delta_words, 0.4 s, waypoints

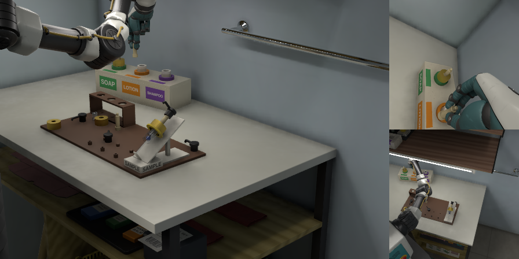R -188 477 2036, 0 100 0, -35 0 94, 1, tips 15 40 124, 24 58 125, 6 54 125, -10 43 56, -22 42 51. Base. Camera 1469, 0 35 94, 100 0 0

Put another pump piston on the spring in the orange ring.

R right 24 down 9 away 37 cw 13 close 1t501513495i498489496m500496498r500499500l501500500 B500500500
